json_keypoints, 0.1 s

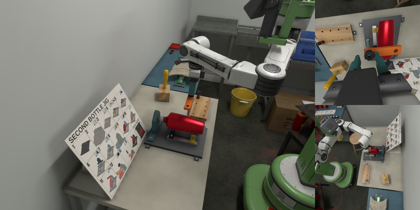R 687 170 238, 0 0 -100, -8 100 0, 44. Base. Camera 589 1135 797, 22 -79 -57, -95 -30 4
{"arm": {"points": [686.5, 170.5, 358.1, 689.3, 138.3, 238.1, 683.9, 202.5, 238.0]}, "base": [0.0, 0.0, 0.000]}

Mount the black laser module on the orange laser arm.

{"arm": {"points": [684.2, 132.6, 366.7, 683.2, 105.3, 246.7, 685.3, 159.7, 246.7]}}
